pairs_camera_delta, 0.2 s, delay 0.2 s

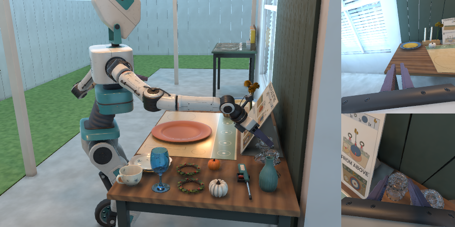R 410 117 1463, 70 59 39, 26 29 -92, 61. L -174 -247 2407, 97 22 12, 5 31 -95, 16. Base. Camera 679, -3 -95 -31

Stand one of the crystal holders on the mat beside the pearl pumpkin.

R: position x=-46 y=-73 z=+8 rotation rx=-0.4 ry=-10.8 rz=-4.1 grip=-10 | L: position x=-1 y=+0 z=+0 | base forward=+0 left=+0 turn_left=+0.0
